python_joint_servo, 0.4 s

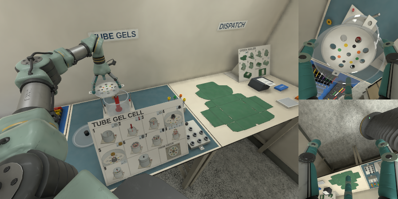R joints 6 116 19 106 -106 132 65, 309 -460 1300, 0 0 -100, 0 100 0, 142, tips 0 -82 147, 71 41 147, -71 41 147. L joints 100 68 -99 61 -124 113 -109, 481 607 1081, 0 1 -100, 42 -91 -1, 142, tips 0 87 143, 74 -42 143, -73 -41 144. Torso joints 457. Base. Head 33 40. Camera 96 47 1502, 64 41 -65, 54 -84 0
right.servo_j([0.098, 2.017, 0.335, 1.846, -1.851, 2.310, 1.130])
right.gripper.move(0.142)
right.move_thumb(0.000, -0.082, 0.147)
right.move_index(0.071, 0.041, 0.147)
right.move_middle(-0.071, 0.041, 0.147)
left.servo_j([1.748, 1.178, -1.727, 1.065, -2.167, 1.967, -1.895])
left.gripper.move(0.142)
left.move_thumb(0.000, 0.087, 0.143)
left.move_index(0.074, -0.042, 0.143)
left.move_middle(-0.073, -0.041, 0.144)
torso.move(0.457)
base.move(0.000, 0.000, 0.000)
head.move(0.572, 0.700)

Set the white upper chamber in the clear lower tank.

right.servo_j([0.104, 2.016, 0.332, 1.848, -1.853, 2.313, 1.129])
left.servo_j([1.691, 1.125, -1.698, 1.109, -2.133, 1.914, -1.837])
left.gripper.move(0.139)
left.move_thumb(0.000, 0.054, 0.151)
left.move_index(0.041, -0.014, 0.151)
left.move_middle(-0.045, -0.019, 0.151)
